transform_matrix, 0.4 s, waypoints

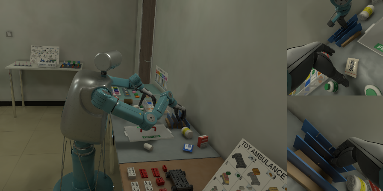R 690 -60 835, 12 0 -99, 99 0 12, 0, tips 16 40 124, 21 53 125, 5 52 125. L 470 83 897, 0 -1 -100, -100 0 0, 96, tips 15 12 123, 21 -106 124, 4 -106 125. Base. Camera 79 -1502 1482, 21 93 -30, 98 -20 7
right matrix: -0.001 0.993 0.117 0.690 1.000 0.001 -0.001 -0.060 -0.001 0.117 -0.993 0.835; gripper: 0.000; thumb: 0.016 0.040 0.124; index: 0.021 0.053 0.125; middle: 0.005 0.052 0.125
left matrix: -0.002 -1.000 -0.004 0.470 -1.000 0.002 -0.009 0.083 0.009 0.004 -1.000 0.897; gripper: 0.096; thumb: 0.015 0.012 0.123; index: 0.021 -0.106 0.124; middle: 0.004 -0.106 0.125
base: 0.000 0.000 0.000

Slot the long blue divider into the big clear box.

right matrix: -0.002 0.993 0.116 0.693 1.000 0.002 -0.001 -0.060 -0.001 0.116 -0.993 0.835; thumb: 0.017 0.056 0.117; index: 0.020 0.043 0.120; middle: 0.005 0.045 0.122
left matrix: 0.001 -1.000 0.000 0.470 -1.000 -0.001 0.000 0.083 0.000 0.000 -1.000 0.896
base: 0.000 -0.001 0.000
